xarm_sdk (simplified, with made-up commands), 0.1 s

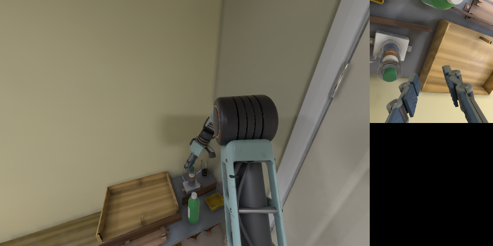R 547 18 251, 11 38 -92, -72 67 19, 42. Base. Camera 11 121 741, 91 -14 -38, -15 -99 0
arm.set_servo_cartesian([546.8, 17.9, 251.1, 168.2, 20.0, -137.1])
arm.set_gripper_position(258)
base.move(0.0, 0.0, 0.0)

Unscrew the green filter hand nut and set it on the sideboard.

arm.set_servo_cartesian([580.5, 0.5, 248.1, 173.5, 11.8, -136.7])
base.move(-0.1, 0.0, 0.0)
